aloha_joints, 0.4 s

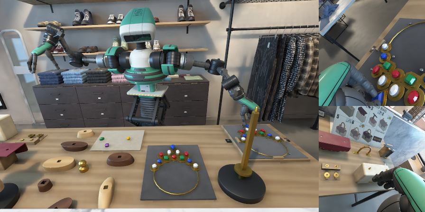R joints 94 83 -52 114 -105 98 -135, 447 -395 311, 0 0 -100, 94 -34 0, 96, tips 15 -12 123, 21 106 124, 4 106 125, -13 107 122, -28 104 102. L joints 119 118 -117 110 41 -79 84, 294 651 38, 2 0 -100, -10 -99 0, 0, tips 15 -37 124, 16 -57 125, 7 -43 74, -10 -40 66, -21 -39 60. Torso joints 245. Base. Camera 1065 452 421, -88 -29 -38, -31 95 -3
[2.077, 2.067, -2.048, 1.917, 0.716, -1.379, 1.462, 0.00, 0.015, -0.037, 0.124, 0.016, -0.057, 0.125, 0.007, -0.043, 0.074, -0.010, -0.040, 0.066, -0.021, -0.039, 0.060, 1.638, 1.443, -0.905, 1.998, -1.825, 1.706, -2.349, 1.00, 0.015, -0.012, 0.123, 0.021, 0.106, 0.124, 0.004, 0.106, 0.125, -0.013, 0.107, 0.122, -0.028, 0.104, 0.102, 0.245, 0.000, 0.000, 0.000]

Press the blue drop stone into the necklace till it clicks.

[2.068, 2.075, -1.937, 1.950, 0.768, -1.473, 1.402, 0.03, 0.016, -0.032, 0.124, 0.015, -0.063, 0.125, 0.007, -0.043, 0.074, -0.010, -0.040, 0.066, -0.021, -0.039, 0.060, 1.638, 1.448, -0.904, 1.998, -1.821, 1.704, -2.352, 1.00, 0.015, -0.012, 0.123, 0.021, 0.106, 0.124, 0.004, 0.106, 0.125, -0.013, 0.107, 0.122, -0.028, 0.104, 0.102, 0.245, 0.000, 0.000, 0.000]
